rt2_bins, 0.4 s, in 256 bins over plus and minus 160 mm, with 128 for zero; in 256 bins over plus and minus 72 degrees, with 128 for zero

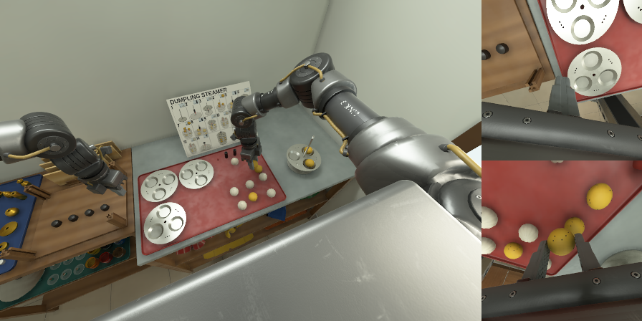R 518 -254 89, -15 -14 -98, 71 -71 0, 40. L 520 266 187, 0 0 -100, -50 -87 0, 0. Base. Head -22 54. Camera 117 -28 746, 54 -22 -81, -37 -93 0

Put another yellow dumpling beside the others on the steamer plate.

0 128 127 129 128 128 128 176 128 128 128 128 128 128 254 128 128 128 128 128
